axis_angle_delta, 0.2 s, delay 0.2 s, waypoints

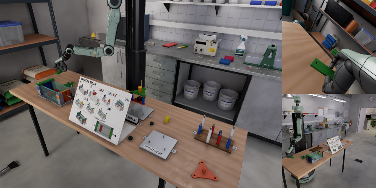R 560 -248 61, 1 -3 -100, 67 -74 3, 15, tips 22 33 129, 23 79 130, 8 54 75, -13 52 67. Base. Camera 735 1510 734, -46 -74 -49, -86 52 2

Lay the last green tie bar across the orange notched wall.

position: 0.9 5.3 1.0; rotation: 0.03 0.00 1.00 17.0; gripper: 0.0; thumb: 0.0 0.5 -0.2; index: 0.1 -0.7 -0.3; middle: 0.0 0.0 0.0; ring: 0.0 0.0 0.0
base: 0.0 0.0 0.0
